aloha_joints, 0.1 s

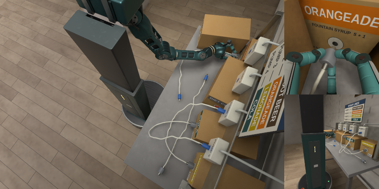R joints 56 18 56 124 -25 0, 431 -500 66, 33 -85 -40, -89 -13 -44, 25, tips 0 -23 151, 14 8 151, -21 12 151. Torso joints 716. Base. Camera -336 -365 1028, 23 26 -94, 50 -86 -11
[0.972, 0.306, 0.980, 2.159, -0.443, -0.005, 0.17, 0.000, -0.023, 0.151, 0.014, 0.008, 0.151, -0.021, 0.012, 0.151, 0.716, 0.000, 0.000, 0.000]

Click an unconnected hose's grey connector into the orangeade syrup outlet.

[0.970, 0.310, 0.980, 2.144, -0.436, 0.015, 0.07, 0.000, 0.001, 0.138, -0.010, -0.009, 0.133, 0.004, -0.005, 0.136, 0.716, 0.000, 0.000, 0.001]
